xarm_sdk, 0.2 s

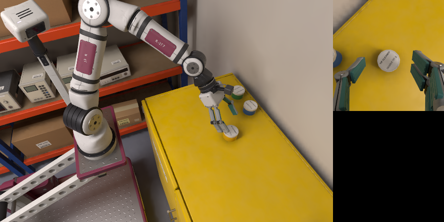R 825 -214 1008, 34 -50 -80, -82 -58 1, 84. Camera 496 -637 1675, 15 63 -76, 94 -32 -8
arm.set_servo_cartesian([825.5, -214.0, 1007.9, 179.0, -37.3, -54.3])
arm.set_gripper_position(597)

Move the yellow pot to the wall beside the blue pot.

arm.set_servo_cartesian([827.6, -217.9, 995.1, 179.0, -37.3, -54.3])
